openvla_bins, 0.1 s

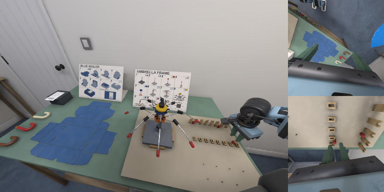R 479 214 502, 20 78 59, -10 -58 81, 22. L -513 8 103, 0 81 59, -98 13 -17, 110. Base. Head -12 36. Camera 1358, 0 -81 -59

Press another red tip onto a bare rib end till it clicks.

128 128 128 128 128 128 51 128 128 128 128 128 128 255 128 128 128 128 128
